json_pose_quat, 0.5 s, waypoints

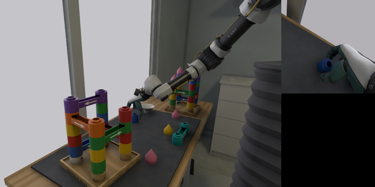R 266 -630 45, 0 0 -100, 35 -94 0, 56, tips 15 11 124, 23 82 125, 6 82 125, -10 40 66, -21 39 59. Base. Camera 684 106 410, -51 -82 -27, -85 52 2
{"arm": {"position": [0.266, -0.630, 0.045], "rotation": [0.001, 0.984, 0.176, -0.001], "gripper": 0.056, "thumb": [0.015, 0.011, 0.124], "index": [0.023, 0.082, 0.125], "middle": [0.006, 0.082, 0.125], "ring": [-0.010, 0.040, 0.066], "little": [-0.021, 0.039, 0.059]}, "base": [0.000, 0.000, 0.000]}

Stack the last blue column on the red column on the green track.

{"arm": {"position": [0.266, -0.630, 0.043], "rotation": [0.002, 0.984, 0.175, -0.001], "gripper": 0.049, "thumb": [0.015, 0.013, 0.124], "index": [0.023, 0.080, 0.125], "middle": [0.006, 0.079, 0.125]}}
